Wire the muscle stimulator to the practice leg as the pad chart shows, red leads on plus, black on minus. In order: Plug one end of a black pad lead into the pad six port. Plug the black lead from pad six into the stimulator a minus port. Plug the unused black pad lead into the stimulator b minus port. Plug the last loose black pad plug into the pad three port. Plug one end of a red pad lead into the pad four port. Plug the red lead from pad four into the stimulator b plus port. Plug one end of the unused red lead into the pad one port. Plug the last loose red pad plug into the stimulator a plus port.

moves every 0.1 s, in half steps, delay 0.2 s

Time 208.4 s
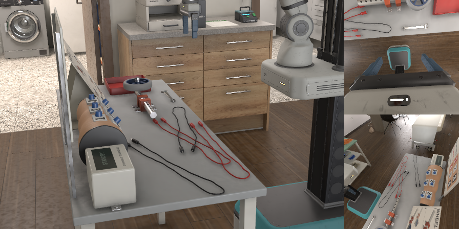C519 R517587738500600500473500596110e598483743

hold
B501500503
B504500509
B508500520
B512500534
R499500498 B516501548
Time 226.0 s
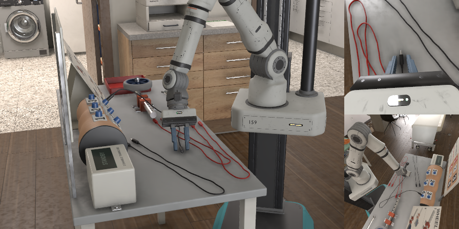C519 R505655605507583444401500489021e538524661

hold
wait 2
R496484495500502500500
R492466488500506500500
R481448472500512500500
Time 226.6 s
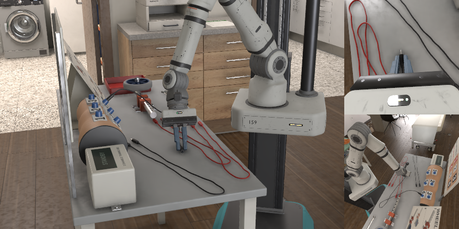C519 R505655605507583444401500489011e538524661

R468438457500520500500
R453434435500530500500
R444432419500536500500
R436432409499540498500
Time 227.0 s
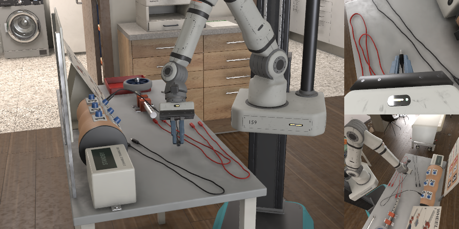C519 R501647600502583444400500497012e543521662

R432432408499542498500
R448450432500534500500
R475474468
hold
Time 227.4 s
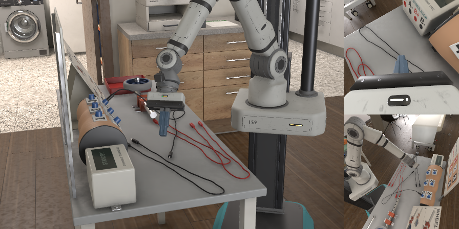C519 R488633583488583446403501523000e547520658

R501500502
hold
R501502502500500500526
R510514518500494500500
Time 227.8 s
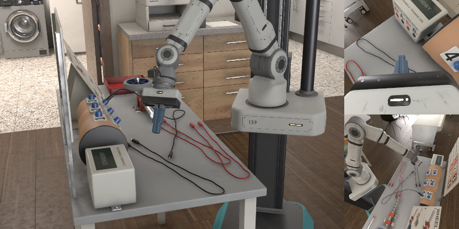C519 R485630579483583447405500530000e548520657

R521530535500488500500
R531548553500482500500
R536556562500478500500
R534556563500478500500
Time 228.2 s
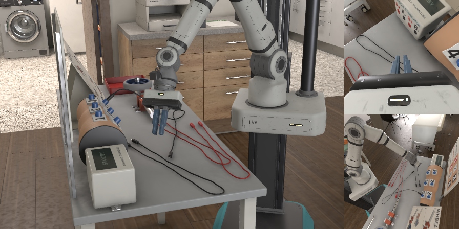C519 R487633582485583446404500527014e548520658

R531548553498482501500
R520530532500488500500
R509512514
hold
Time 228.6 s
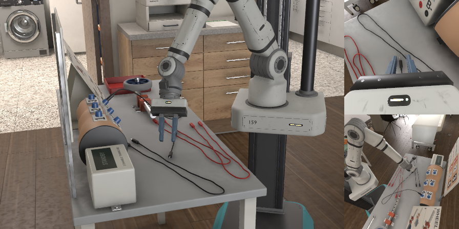C519 R494643594493583444401500513026e544521660

hold
hold
R500514500
R502530499
